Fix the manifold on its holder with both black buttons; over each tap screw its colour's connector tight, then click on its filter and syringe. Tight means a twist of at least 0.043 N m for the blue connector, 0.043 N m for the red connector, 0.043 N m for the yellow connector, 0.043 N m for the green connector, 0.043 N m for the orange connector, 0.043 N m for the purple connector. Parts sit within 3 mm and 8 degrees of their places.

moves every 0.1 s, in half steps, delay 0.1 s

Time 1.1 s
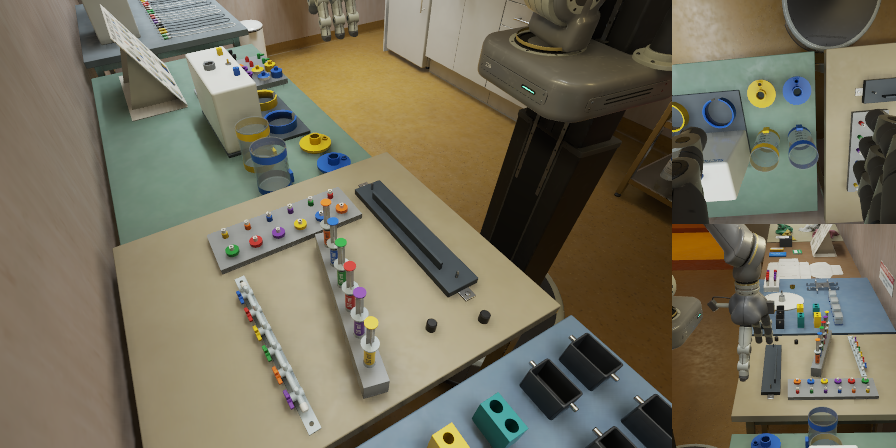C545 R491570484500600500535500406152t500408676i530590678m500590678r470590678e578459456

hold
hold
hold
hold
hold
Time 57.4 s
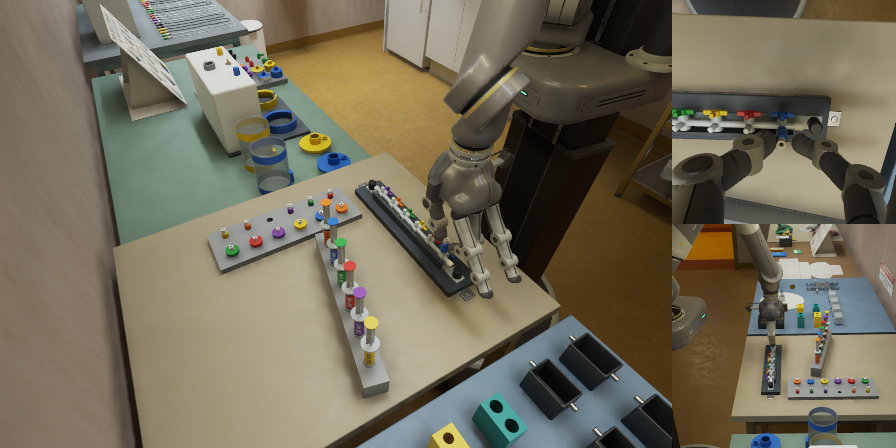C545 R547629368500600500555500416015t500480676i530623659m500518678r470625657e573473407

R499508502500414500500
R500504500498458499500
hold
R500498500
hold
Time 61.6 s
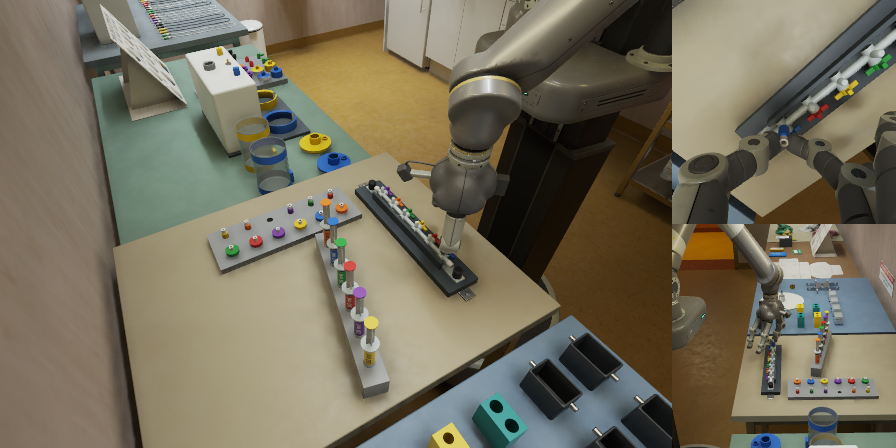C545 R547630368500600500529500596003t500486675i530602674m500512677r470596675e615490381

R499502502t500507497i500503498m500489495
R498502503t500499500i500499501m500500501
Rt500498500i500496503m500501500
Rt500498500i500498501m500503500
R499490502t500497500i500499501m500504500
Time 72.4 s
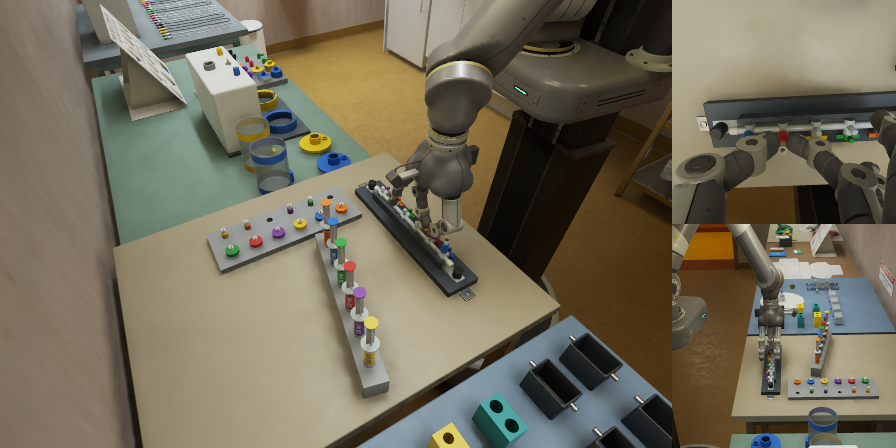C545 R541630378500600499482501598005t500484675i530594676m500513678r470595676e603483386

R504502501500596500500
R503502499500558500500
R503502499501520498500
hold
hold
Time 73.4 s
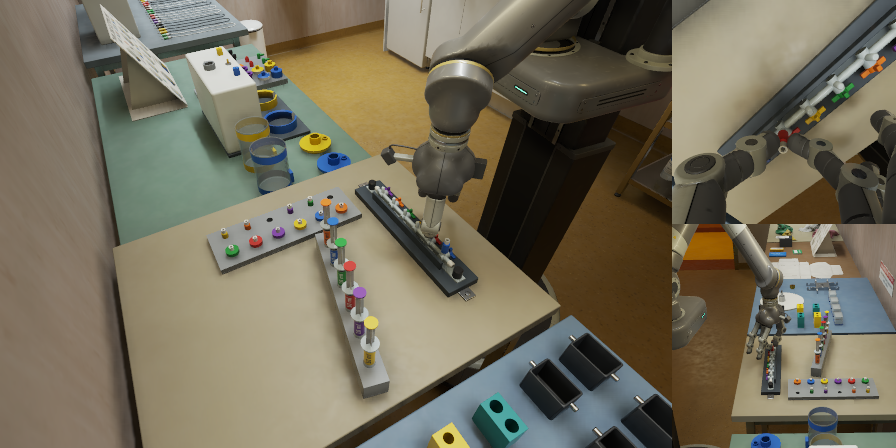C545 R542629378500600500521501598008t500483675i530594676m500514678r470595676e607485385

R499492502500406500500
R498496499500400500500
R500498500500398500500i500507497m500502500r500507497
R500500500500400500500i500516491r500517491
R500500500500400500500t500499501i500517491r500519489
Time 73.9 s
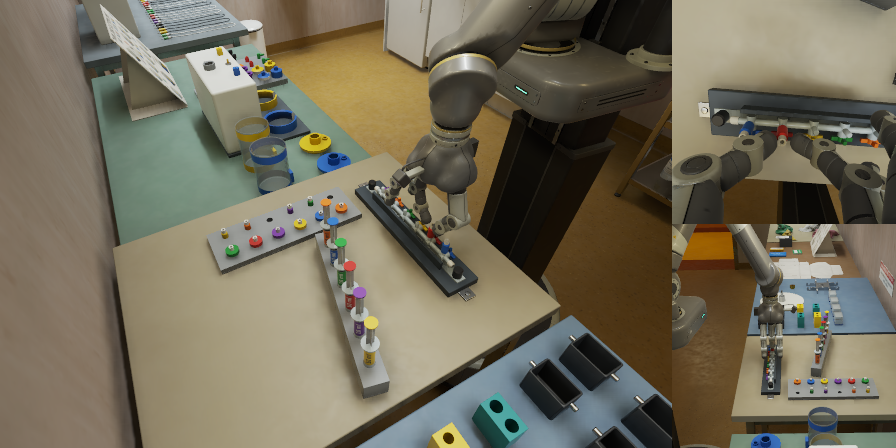C545 R542627378500600499441500581013t500481675i530596676m500517678r470596676e597478392

R498498499501400498500i500516490r500516489e467486524
R498498499501400498500i500513491r500513490
R500500500500400500500i500512491r500510492
R500500500500400500500r500507494
R500500500500400500500i500505496
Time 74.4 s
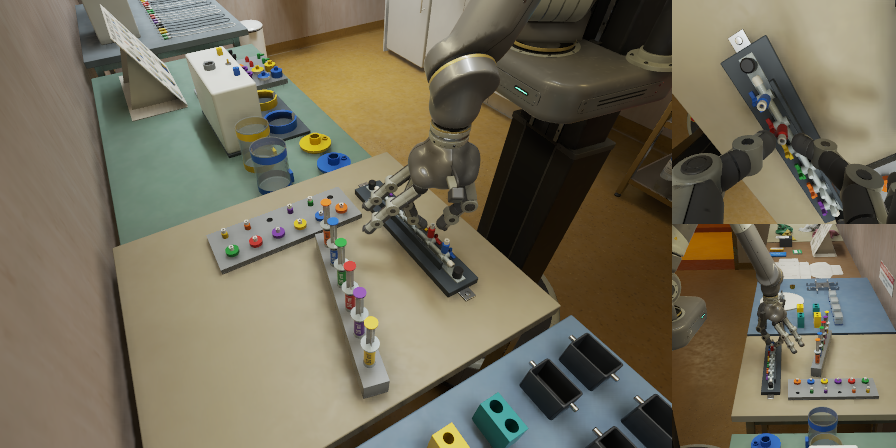C545 R542627378500600500400500496015t500480676i530620661m500518678r470621660e587473400

R501500498500400500500
R500500500501400498500r500501499
R500502500501400498500e474496519
R500508500498400499500
R502516501500408500500
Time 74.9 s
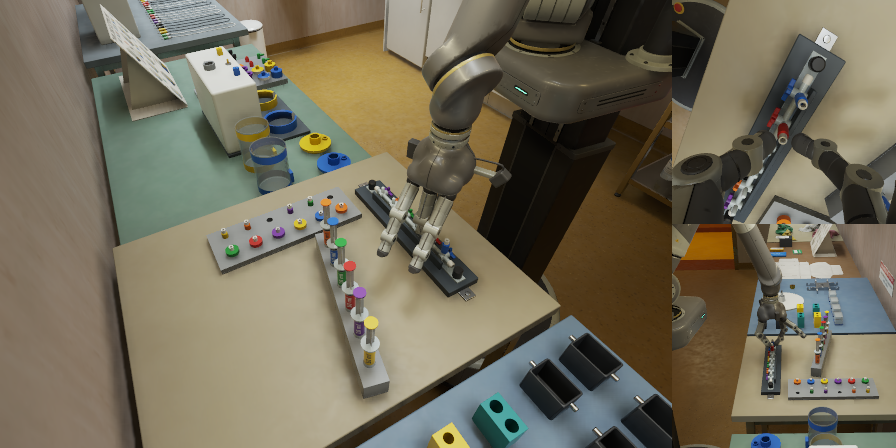C545 R542628378500600501457501410015t500479676i530624657m500518678r470624657e577472407

R500512500500444500500
hold
hold
hold
Rt500505500m500494500
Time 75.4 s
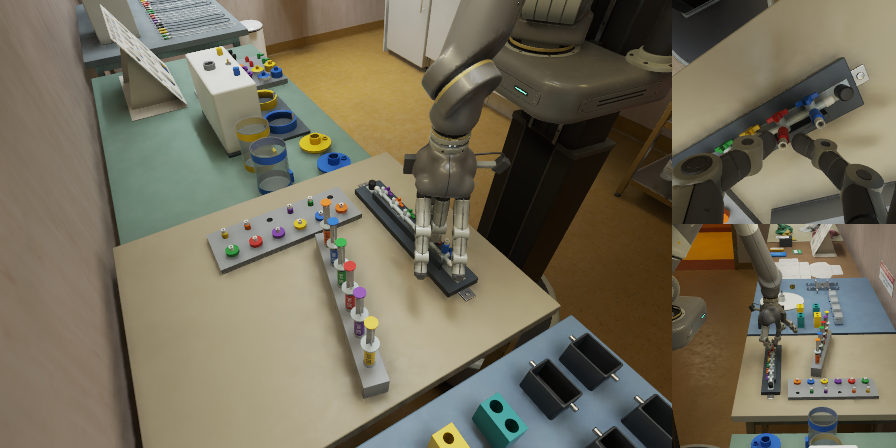C545 R542630378500600500490500400015t500480676i530624657m500518678r470624657e574472408

R499500502500504500500
Rt500505500m500494500
R500500500500506500500t500502499m500495498
R500500500500524500500t500507497i500497502m500486494r500495504
R500500500500546500500t500513494i500493506m500478489r500493506
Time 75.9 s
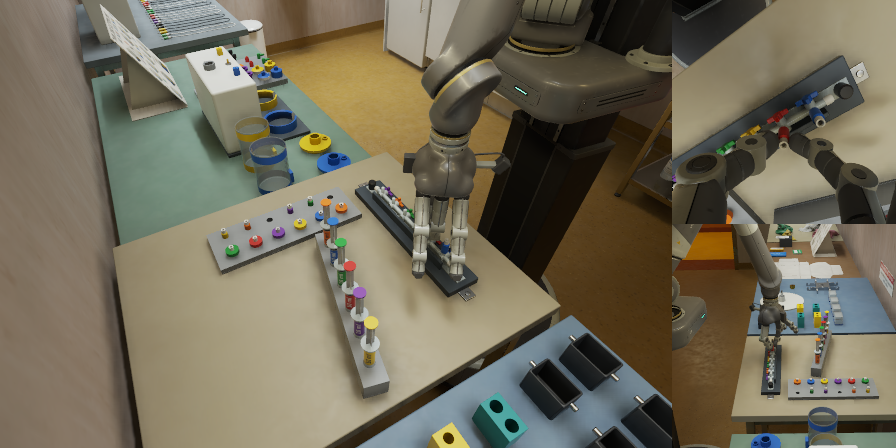C545 R542630378500600500487500401009t500483676i530624657m500515679r470624657e574472408

R500500500500572500500t500515493i500493506m500477488r500492506
R500500500500594500500t500516493i500492506m500477489r500492506e529506474
R500500500500602500500i500492506r500492506
R500500500500602500500i500492506r500492505
R499500502500600500500i500492505r500492505
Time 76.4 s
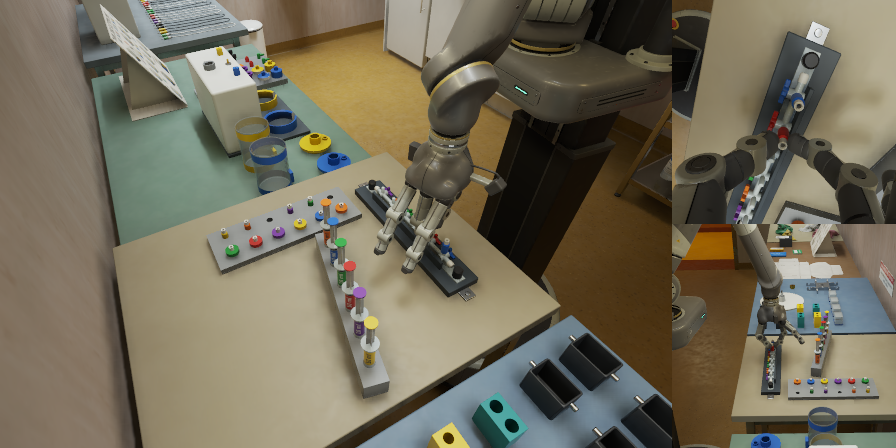C545 R542630378500600500424501435006t500483675i530614666m500513678r470614665e580473402

R499500502500600500500i500492505r500492505
R502500501500602500500r500492505
R502500501500602500500i500494503r500492504e543514471
R502500501500600500500r500491504
R500500500501600503500i500495502r500493503
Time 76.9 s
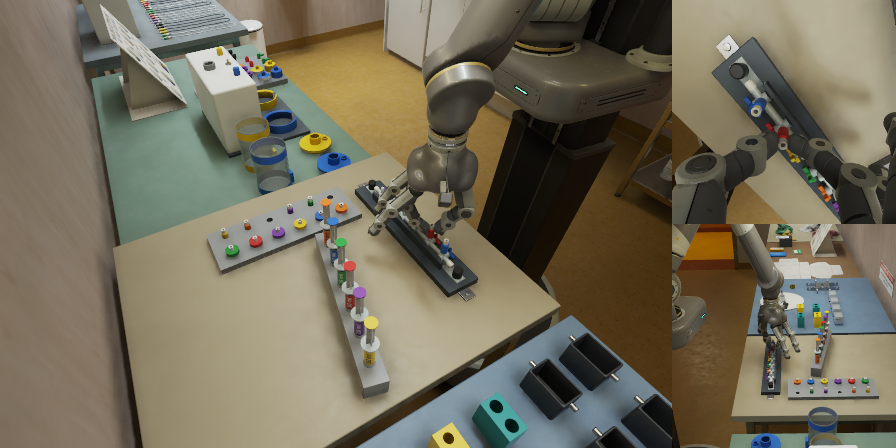C545 R542630378501600500408501538006t500483675i530603673m500513678r470600673e591477394

R500500500502602501500i500495502
R502500501500602500500i500495502
R500500500500602500500
R500500500500600500500
R500500500502600501500
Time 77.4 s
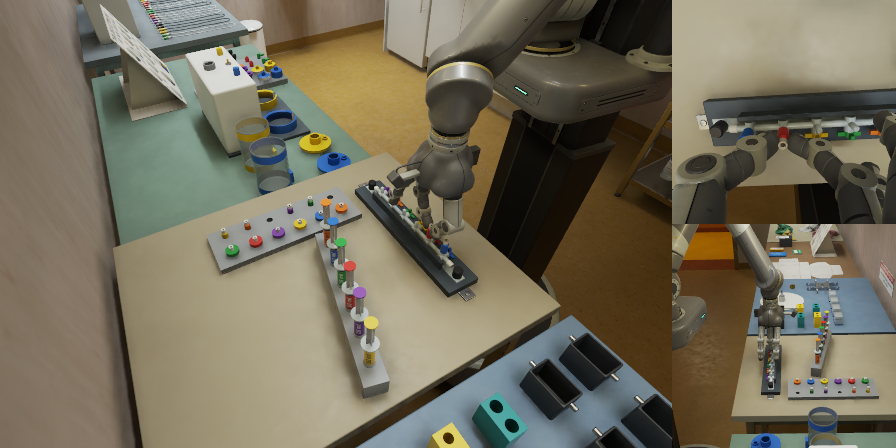C545 R542630378501600499472501596006t500484675i530596675m500513678r470595676e601482387

R502500501502594501500
R499500502500558500500
R499500502
R499500502500502500500
hold
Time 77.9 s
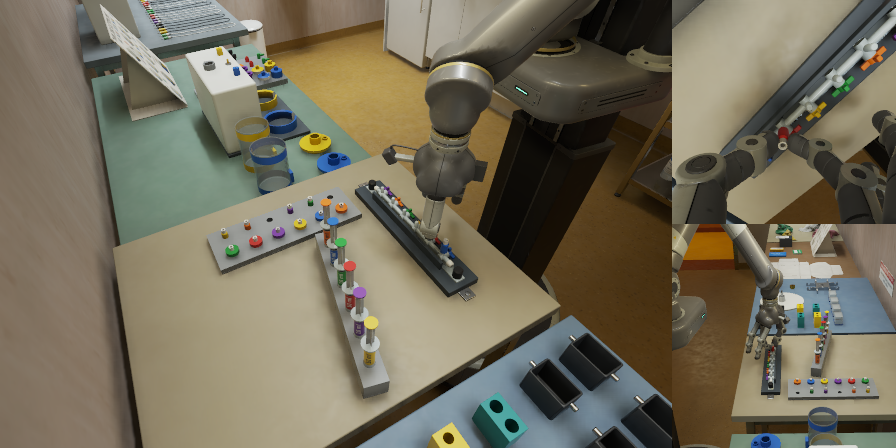C545 R542630378500600499537500593006t500484675i530596676m500513678r470595676e609488382

hold
R499500502500496500500t500511495m500483492
R499498502500492500500t500504499m500494498
R499492502500470500500t500499500m500501500
R499486502500444500500t500498500m500502500e487476520
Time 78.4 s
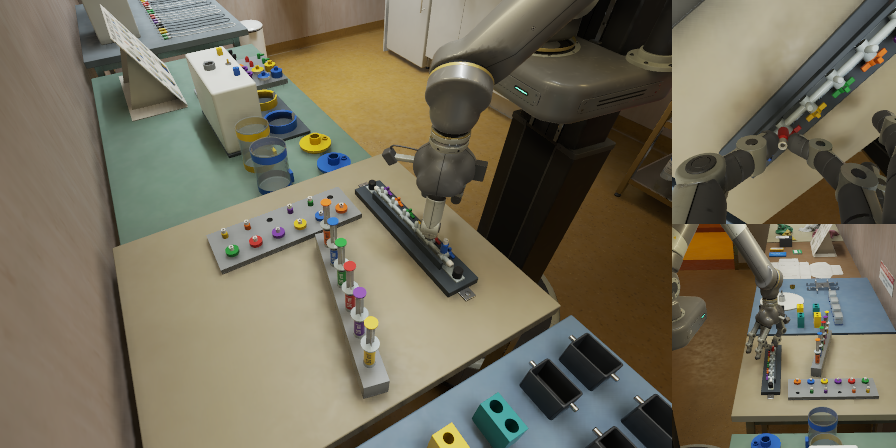C545 R542630378500600500531500595007t500483676i530596676m500513678r470595676e607487383

R499488502500422500500t500497500m500503500
R500494500500406500500t500497500m500503500
R498496499500400500500i500502499m500503500r500502499
R497498501500400500500i500514492m500502500r500514493
R500500500500400500500i500517491m500502500r500517491
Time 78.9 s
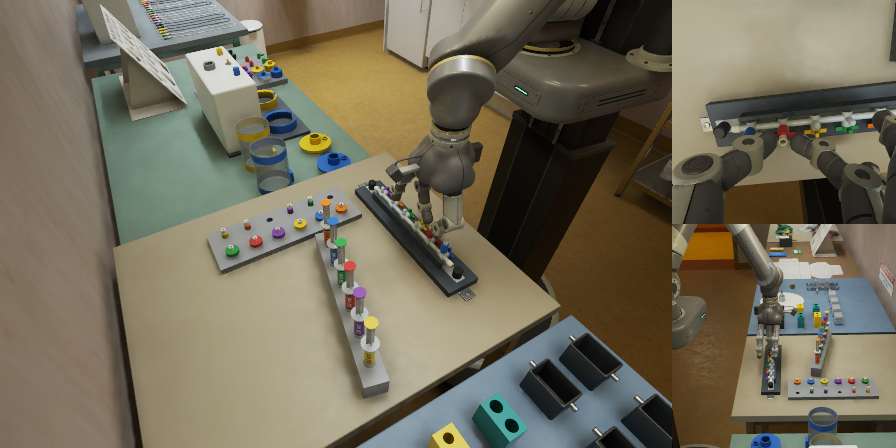C545 R542628378500600500450500587014t500480676i530597675m500517678r470596675e598478391

R500500500500400500500i500516490r500520488
R500498500500400500500i500514490r500517488
R500498500500400500500i500512491r500512491
R500500500500400500500r500507494e469490522
R498500499501400498500i500505496
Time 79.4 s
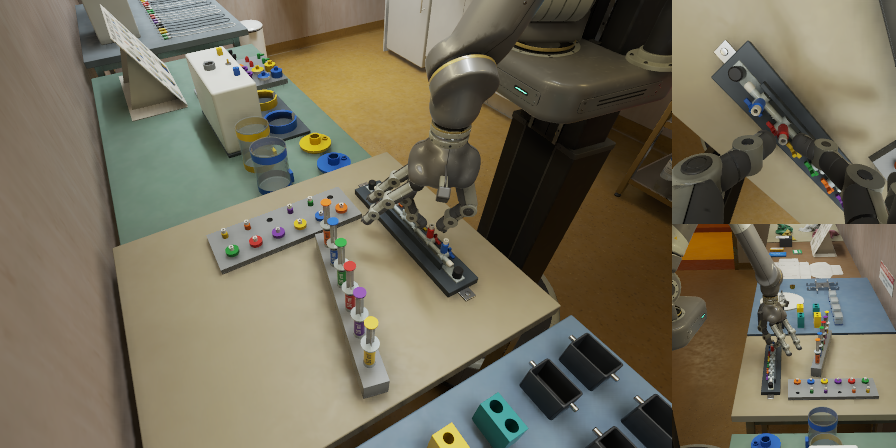C545 R542628378500600500400500506016t500480676i530621660m500518678r470622659e588474399

R501500498501400498500r500502498
R500500500500400500500
R500498500500400500500i500501499
R500500500500400500500
R500510500500400500500
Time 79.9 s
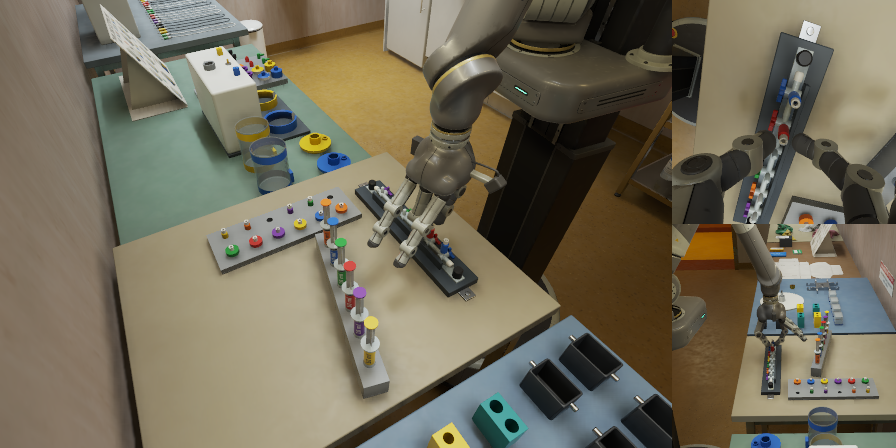C545 R542628378500600500440500420016t500480676i530624657m500519678r470624657e579471406

R502516501501408498500
R500512500501444498500
hold
hold
hold
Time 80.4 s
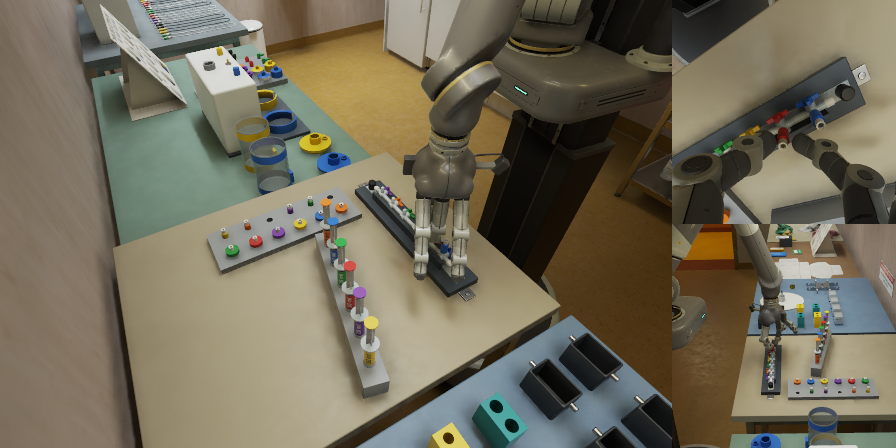C545 R542630378500600501491501400016t500480676i530625657m500519678r470624657e574472407

Rt500505500m500495500
R500500500500502500500
R500500500500504500500t500505500m500495500
R500500500500508500500t500501500m500498500e506500494
R500500500500524500500t500505498i500497503m500490496r500497502e510500492
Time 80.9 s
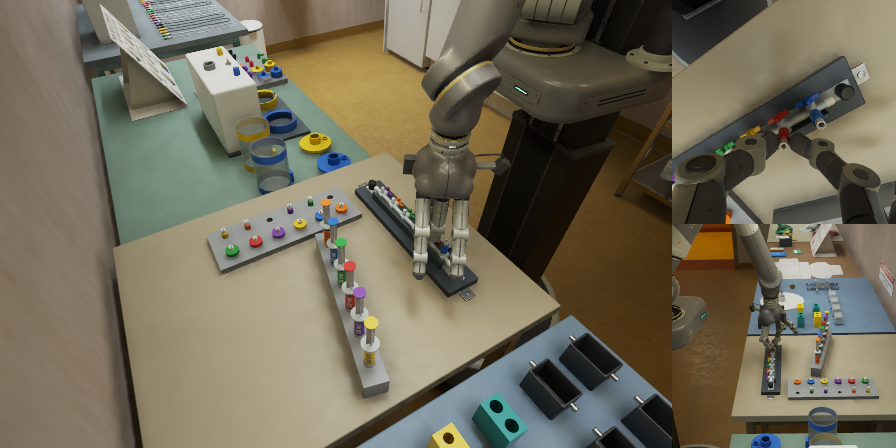C545 R542630378500600501488501401010t500483676i530625657m500515679r470624657e574472407

R500500500500546500500t500511495i500493506m500482491r500494505
R499502502500572500500t500515493i500493506m500477488r500492506
R499500502500592500500i500492506m500478489r500492506
R500500500499600502500t500515494i500492506m500478490r500492506e533506476
R500500500499602502500i500492506r500492505
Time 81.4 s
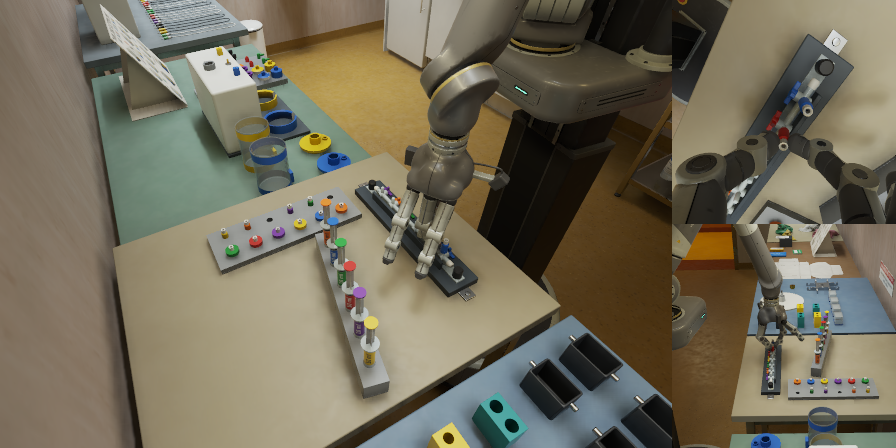C545 R541630378501600501431501428006t500484675i530616664m500513677r470616664e580474402

R500500500500602500500i500492505r500492505
R499500502500602500500i500492505r500492505
R499500502500600500500i500492505r500493504
R502500501500600500500i500492505r500494504e539514473
R502500501500600500500i500493504r500494504
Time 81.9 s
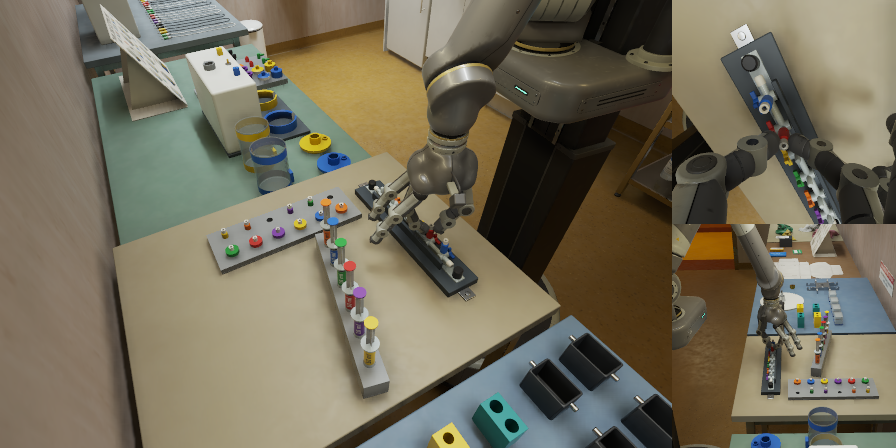C545 R542630378501600500402501519006t500484675i530604672m500513678r470604671e589477395

R500500500499602502500i500496502r500494503
R499500502501602503500r500493504
R502500501502600501500
R502500501500600500500i500498500e546528466
R499500502500602500500
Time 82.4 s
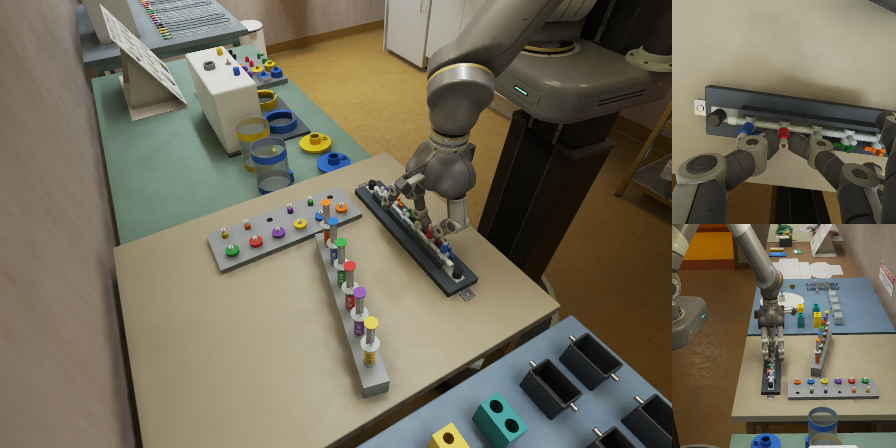C545 R542630378500600500462500593006t500484675i530599675m500513678r470596676e601482387

R499502502500602500500i500497501r500499500
R502502501500594500500
R501500503500558500500
hold
hold
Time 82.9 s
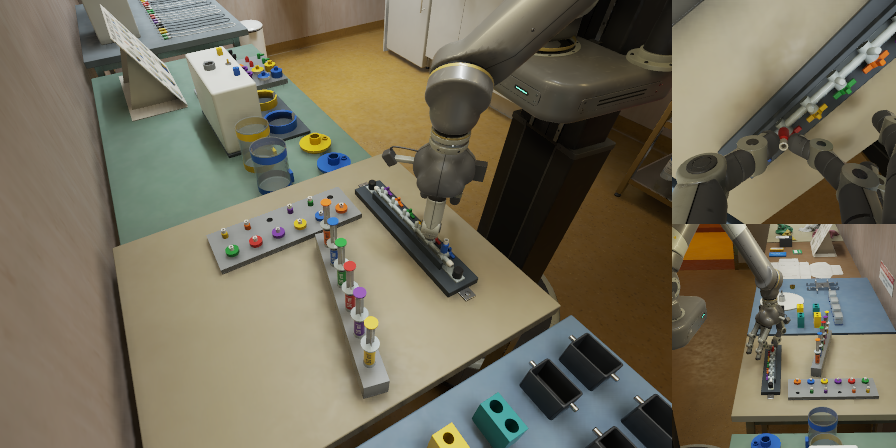C545 R542630378500600499537501593006t500484676i530595676m500513678r470594676e609489381

hold
Rt500507497m500489495
R499498502502492501500t500501500m500499500
R499492502502470501500t500498500m500501500
R499488502500444500500t500498500m500503500
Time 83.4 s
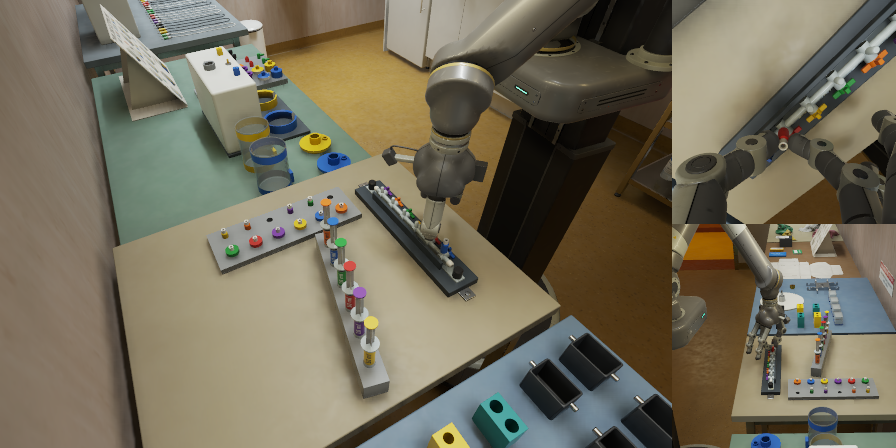C545 R542630378499600500527500596009t500483676i530595676m500515678r470594676e608487382

R499488502500420500500t500497500
R499492502500404500500
R500496500501400498500i500502499m500502500r500502499
R500498500501400498500i500515492r500515492
R498500499500400500500i500520489r500517491e462480528
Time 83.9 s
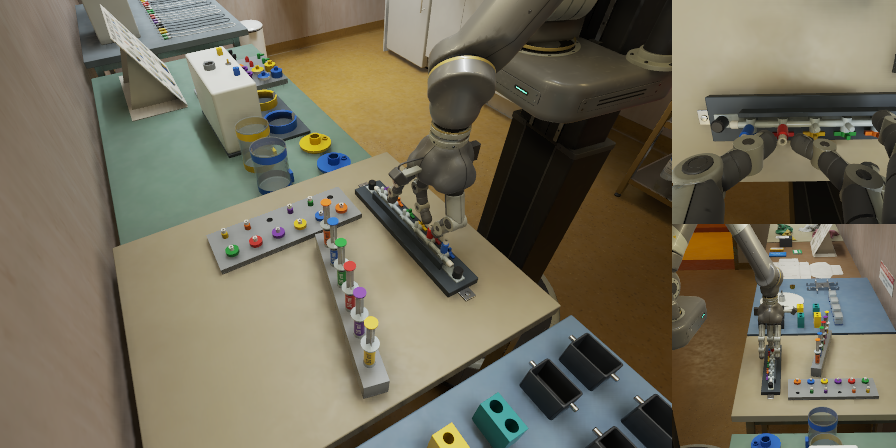C545 R542628378500600500442500581014t500480676i530599674m500517678r470598674e598478391

R498500499500400500500i500519488m500501500r500516490
R501500498500400500500i500514489r500515490
R500498500498400499500i500510492r500513491
R500498500499400497500i500507494r500510492
R500500500500400500500i500504497
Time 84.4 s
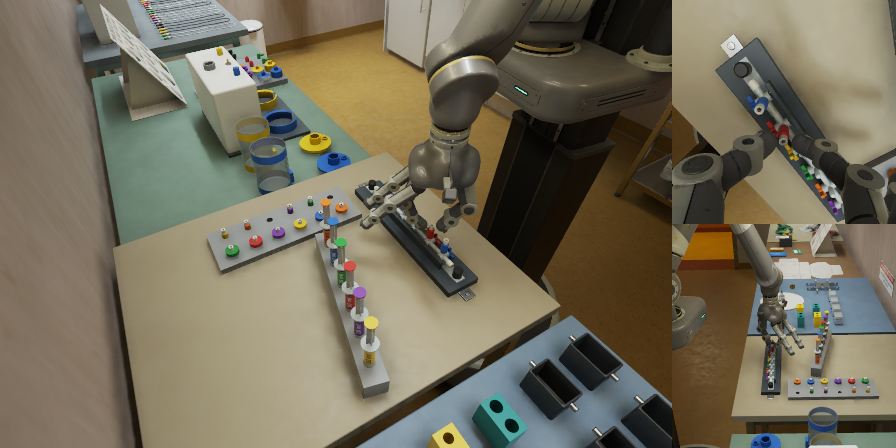C545 R542628378501600500400501496015t500480676i530623658m500518678r470622660e587474399

R500500500500400500500r500503497e474492519
R500500500500400500500r500504496
R500500500500400500500
R500502500500400500500
R500508500500402500500r500503497
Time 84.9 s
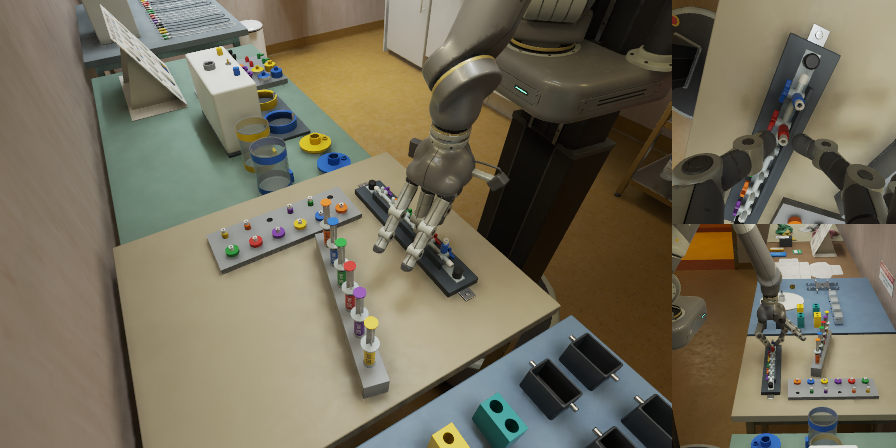C545 R542628378500600500448500414015t500480676i530625657m500518678r470622660e579472405

R500516500500408500500
R500512500500444500500
R500504500500484500500
Rr500503497
hold
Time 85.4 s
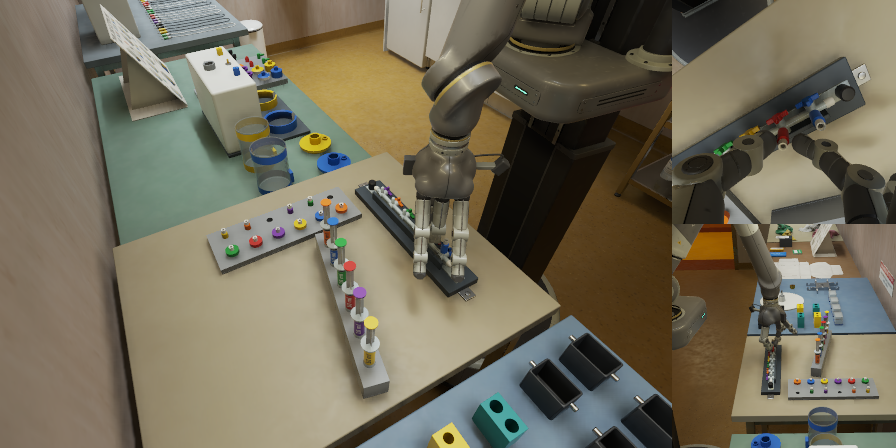C545 R542630378500600500490500400015t500480676i530625657m500518678r470621660e574472407

Rt500505500m500496500r500504496
Rm500495500
R500500500500502500500t500505500
R500500500500504500500t500501500m500499500
R500500500500508500500t500507497i500498501m500489496r500503497
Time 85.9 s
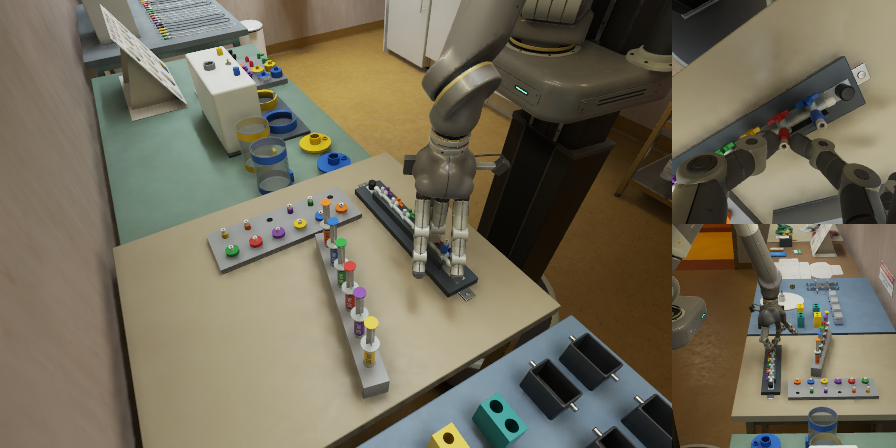C545 R542630378500600500489500401009t500483677i530625657m500516678r470620661e574472407

R500500500500524500500t500514493i500495505m500479490r500499501
R500500500500546500500t500519491i500493506m500472486r500496504
R500500500500572500500i500492506r500494505
R499500502500592500500i500492506m500473486r500493505e530506476
R499500502500600500500t500518492i500492506r500492505
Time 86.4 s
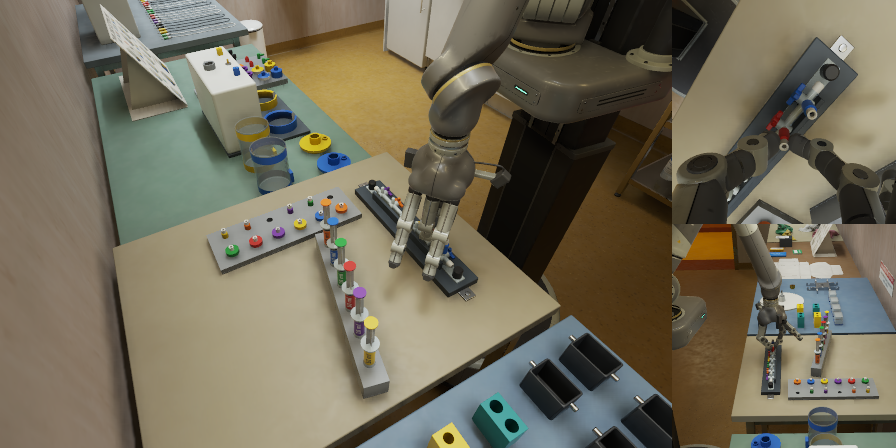C545 R542631378500600500438500421006t500485675i530614665m500514677r470613666e578473403

R500500500500602500500i500492505r500494504
R500500500500602500500i500492505r500493504
R500500500500600500500i500492505r500493504
R500500500500600500500i500492505
R501500503500602500500i500493504r500494503e540514471
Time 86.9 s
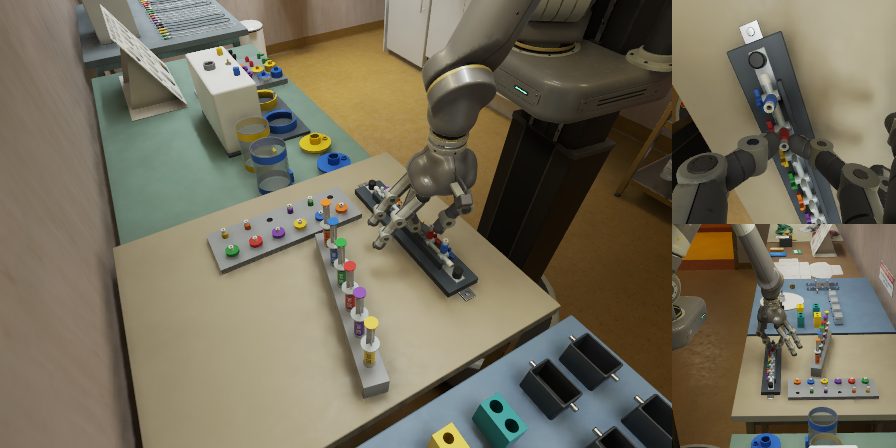C545 R542631378501600500400501509006t500485675i530603673m500514677r470603673e587476396

R501500503500602500500
R499500502502600501500r500496502
R499500502502600501500r500496502
R501500503499602502500
R501500503499602502500
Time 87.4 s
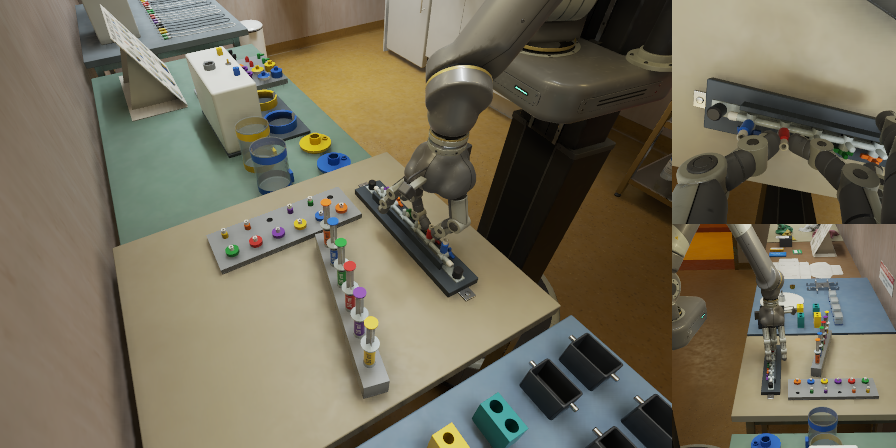C545 R542631378500600499454501589006t500485675i530599675m500514677r470597676e598481388

R501500503500600500500
R499500502502602501500e551536466
R499500502502596501500
R501500503500558500500
hold
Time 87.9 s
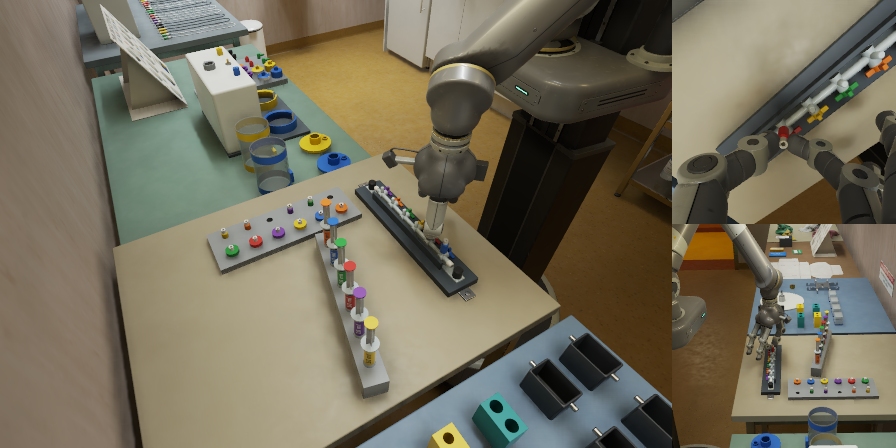C545 R542630378500600499536501593004t500485675i530599675m500512676r470596676e609489381

Ri500498500m500476488r500499500
hold
R500500500500500500500t500519492i500498501m500476489r500499500
Ri500498501
hold
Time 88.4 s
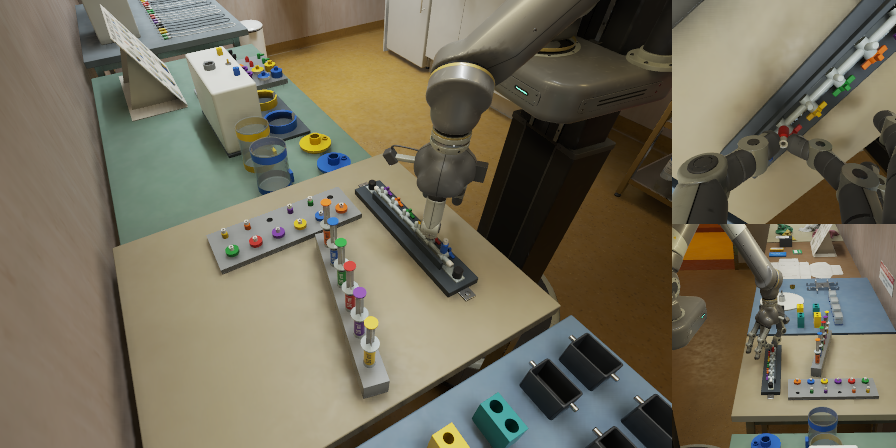C545 R542630378500600499537501593003t500485675i530597676m500512676r470595676e609489381

hold
R500500500
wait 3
Rt500517492m500477489
R498502503500502500500t500508496m500488495
Rt500499500m500500501
Rt500499500m500502500
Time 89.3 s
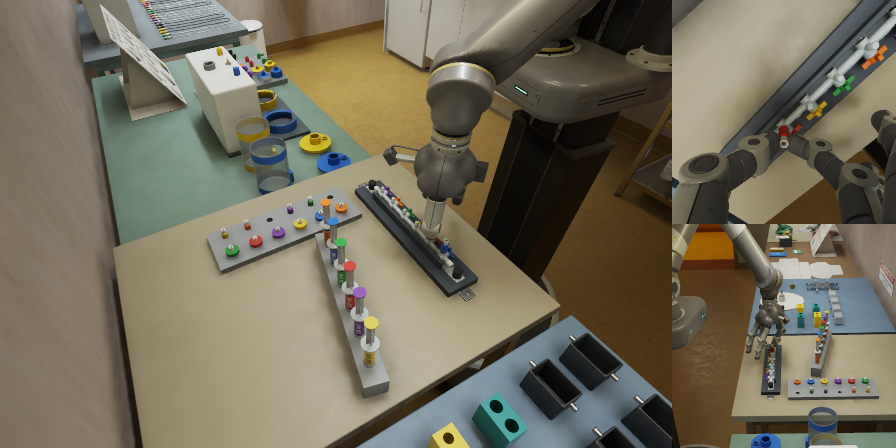C545 R542630378500600499537500593004t500485676i530595676m500512677r470595676e609489381

R498498503t500498500m500503500
R499486502t500497500m500504500
R499468502t500492499i500510495m500508500r500510495
R497446501t500493500i500519490m500506501r500517491
R492428502500496500500i500520488m500505501r500517490
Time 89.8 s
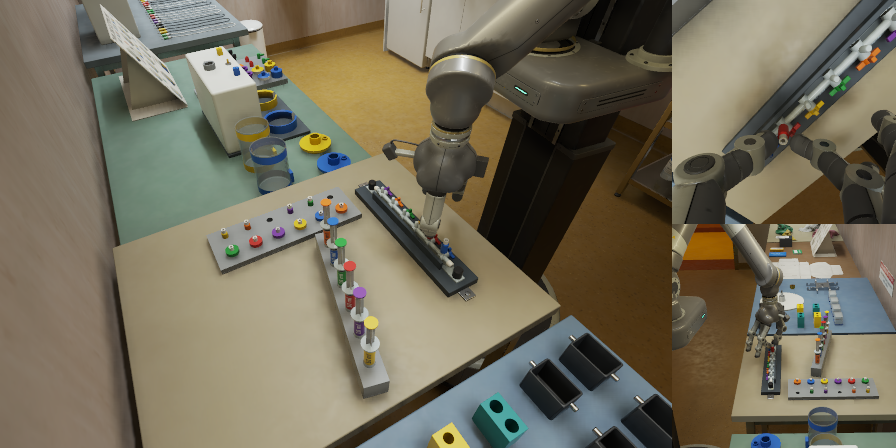C545 R542625378500600499537501593017t500479676i530600674m500519677r470600674e612484385

R473416504500488500500i500515490r500516489
R452412504500478500500i500510491r500514489
R424428507501464498500i500510491
R400452511503454499500i500508493r500507495e429490506
R388476510502450501500i500509492e418510490
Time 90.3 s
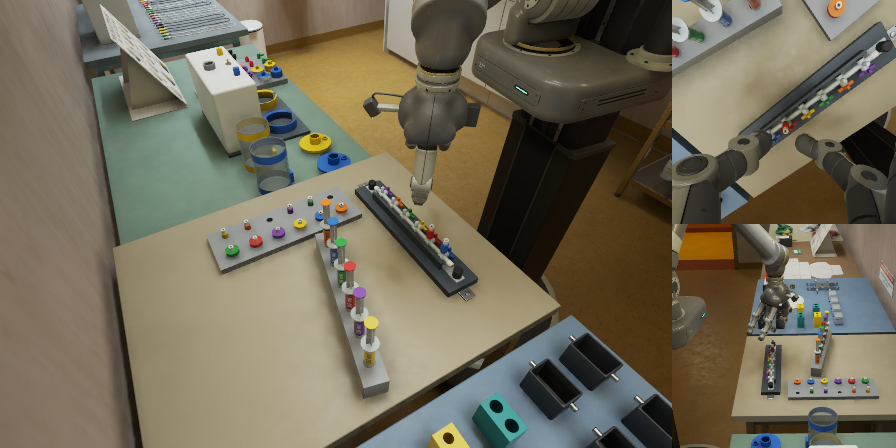C545 R529604380500600499516501599023t500476676i530618663m500522678r470622659e604475395

R391492510500448500500i500505496e412516488
R389498513500448500500i500504496e403518494
R383500514500446500500i500501499e400520499
R381500513497446501500i500501499e401526505
R382500511497446501500r500501499
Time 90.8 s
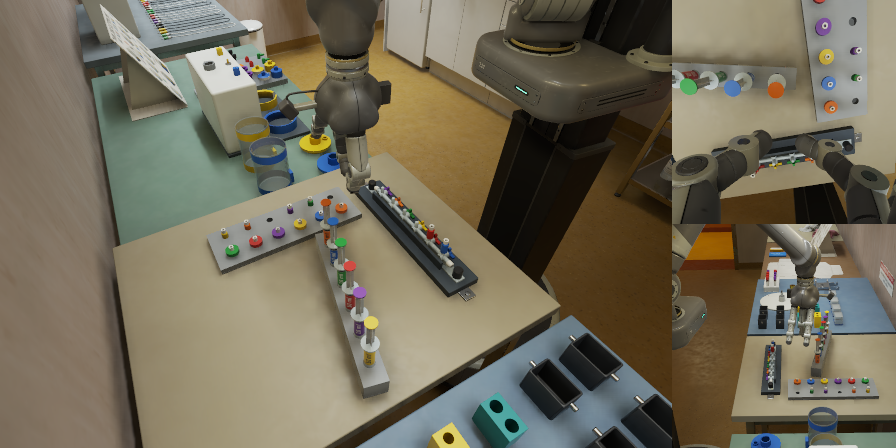C545 R500602383501600500470500595023t500476676i530624657m500522678r470624658e582480393

R384500513499446502500
R382500511499444502500
R382500511499444502500
R381502513499446502500
R387516512499448502500
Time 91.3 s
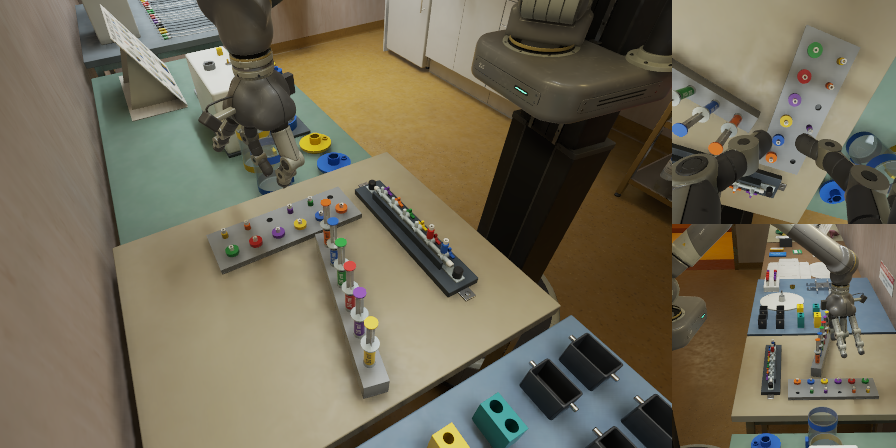C545 R467602386501600500425501566023t500475676i530625657m500522678r470624658e555491397

R392536511499450502500
R412562507498460503500
R437580504498472503500
R463584502499482502500
R479580498499488502500
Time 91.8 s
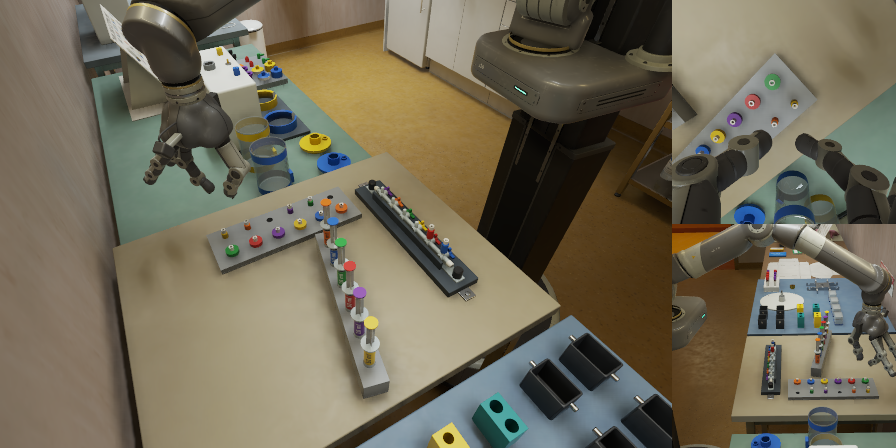C545 R440617390501600501404501528023t500475676i530625657m500522678r470624658e529514405

R489568498
R496554499499498502500
R499540497e496524492
R501530498499500502500
R501516498
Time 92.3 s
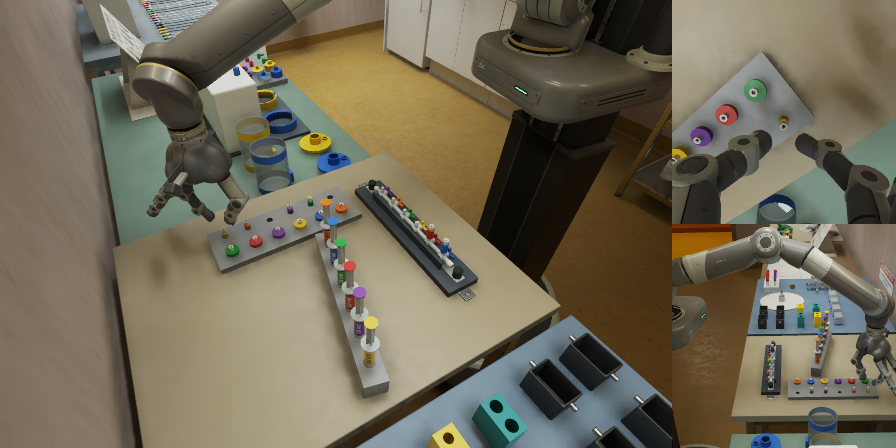C545 R437633389501600500403501524023t500475676i530625657m500522678r470624658e525523404

hold
hold
hold
R499510497
R499522494
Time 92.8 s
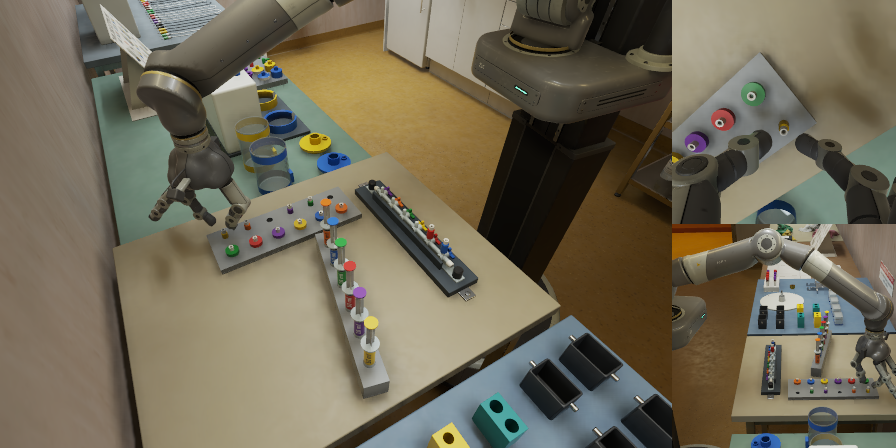C545 R437634389500600500403500524023t500475676i530625657m500522678r470624658e525524404

R499528497
R500526500
R500520500
R500512500
R500506500
